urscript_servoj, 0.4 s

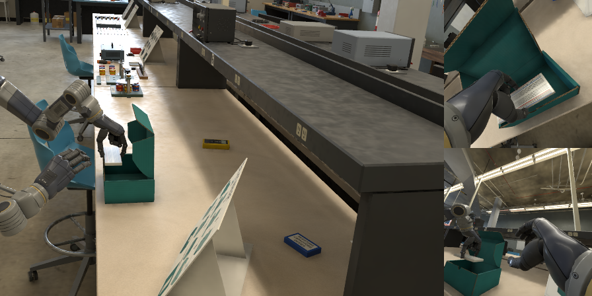R joints 76 28 -39 81 126 -81 -60, 469 -314 1090, 46 85 -25, 41 4 91, 52, tips 15 13 124, 21 80 125, 4 80 125, -12 81 121, -27 82 109. L joints 0 54 -43 86 10 -101 47, 559 12 1008, -1 0 -100, -100 -8 1, 32, tips 15 -14 124, 15 -78 125, 6 -45 63, -10 -43 56, -22 -42 51. Torso joints 607. Base. Camera 629 -1635 1623, 17 93 -33, 98 -16 7
servoj([1.3182, 0.4818, -0.6752, 1.4078, 2.2014, -1.4181, -1.0394]) # right
rq_move(117) # right
set_thumb([0.015, 0.013, 0.124]) # right
set_index([0.021, 0.080, 0.125]) # right
set_middle([0.004, 0.080, 0.125]) # right
set_ring([-0.012, 0.081, 0.121]) # right
set_little([-0.027, 0.082, 0.109]) # right
servoj([0.0043, 0.9471, -0.7566, 1.5040, 0.1811, -1.7628, 0.8256]) # left
rq_move(170) # left
set_thumb([0.015, -0.014, 0.124]) # left
set_index([0.015, -0.078, 0.125]) # left
set_middle([0.006, -0.045, 0.063]) # left
set_ring([-0.010, -0.043, 0.056]) # left
set_little([-0.022, -0.042, 0.051]) # left
set_torso([0.607])
set_base([0.000, 0.000, 0.0000])

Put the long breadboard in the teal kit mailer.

servoj([1.3172, 0.4823, -0.6752, 1.4061, 2.2018, -1.4181, -1.0404]) # right
rq_move(116) # right
set_little([-0.027, 0.083, 0.109]) # right
servoj([0.0176, 0.9530, -0.7757, 1.4017, 0.1933, -1.6550, 0.8145]) # left
rq_move(210) # left
set_thumb([0.017, -0.040, 0.119]) # left
set_index([0.018, -0.051, 0.119]) # left
set_middle([0.006, -0.044, 0.064]) # left
set_ring([-0.011, -0.043, 0.056]) # left
set_little([-0.022, -0.042, 0.050]) # left
set_base([0.000, 0.000, -0.0004])
